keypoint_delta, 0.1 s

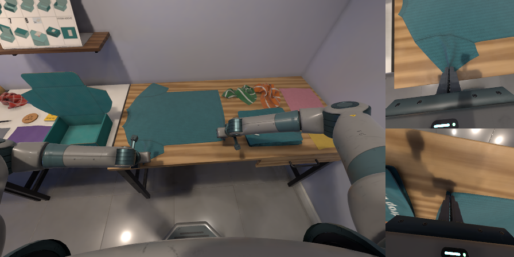R 185 757 525, -3 90 43, -100 0 -8, 3. L -265 757 377, -3 91 42, 100 0 8, 3. Base. Head -3 52. Camera 1581, 0 79 61, 100 0 0

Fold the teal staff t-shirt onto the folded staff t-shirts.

R500488498495500499504500500 L500488497495500499504500500 B500500500
